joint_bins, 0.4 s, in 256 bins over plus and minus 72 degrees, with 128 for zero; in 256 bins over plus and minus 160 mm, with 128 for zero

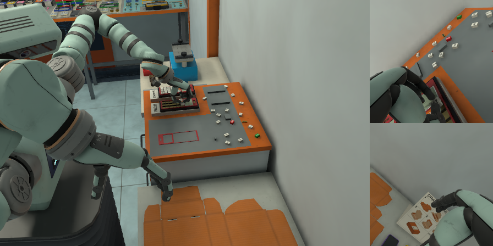R joints 27 116 28 102 149 -114 67, 364 -375 1307, 0 0 -100, 100 0 0, 81, tips 13 -10 103, 18 89 104, 3 90 105. L joints 106 107 -119 127 -136 45 -122, 437 378 957, 1 -9 -100, -99 -14 0, 2, tips 15 -27 91, 15 -47 92, 6 -37 58. Torso joints 242. Base. Camera 447 -695 1666, 0 80 -60, 100 -2 -4

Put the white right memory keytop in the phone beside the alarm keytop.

128 128 128 128 128 128 128 255 128 128 128 128 128 128 128 128 128 127 128 127 127 131 124 124 0 128 128 128 128 128 128 128 128 128 128 128 128 128
